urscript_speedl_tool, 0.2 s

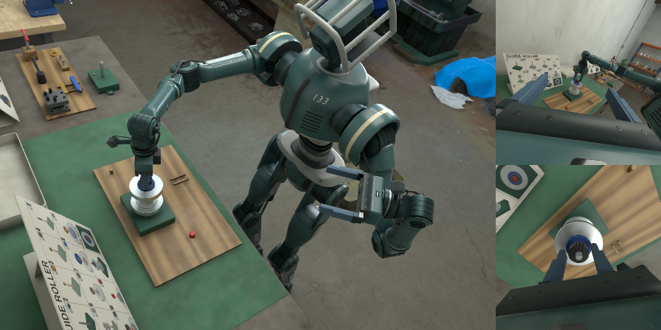R -164 918 775, 0 100 0, -14 0 99, 46. L 295 672 593, -96 7 26, 25 -6 97, 110. Base. Camera 1095, 11 72 69, 99 -15 0

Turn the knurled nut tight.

speedl(in_tool([-0.002, -0.001, -0.001, 0.01, 0.02, -2.07]), a=5) # right
rq_move(148) # right
speedl(in_tool([0.000, 0.000, 0.000, 0.00, 0.00, 0.00]), a=5) # left
rq_move(0) # left
set_base([0.000, 0.000, 0.00])
